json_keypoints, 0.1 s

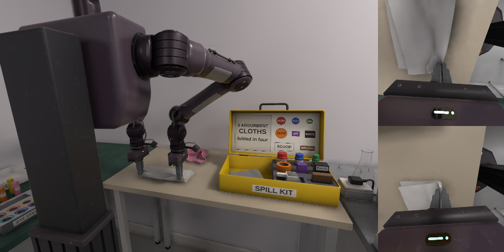R 331 -135 28, 0 0 -100, -100 9 0, 4. L 349 72 28, 1 0 -100, -100 8 -1, 3. Base. Camera -461 -422 450, 94 27 -22, 27 -96 -5
{"right": {"points": [331.3, -135.1, 148.2, 343.1, -135.9, 28.2, 318.9, -133.8, 28.3]}, "left": {"points": [347.9, 72.5, 148.2, 337.6, 73.3, 28.1, 360.3, 71.4, 28.3]}, "base": [0.0, 0.0, 0.000]}

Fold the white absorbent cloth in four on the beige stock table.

{"right": {"points": [329.3, -135.1, 148.6, 354.9, -137.1, 28.7, 304.8, -132.7, 28.5]}, "left": {"points": [348.2, 72.3, 147.6, 323.2, 74.3, 27.6, 372.9, 70.2, 27.5]}, "base": [0.0, -0.1, 0.000]}
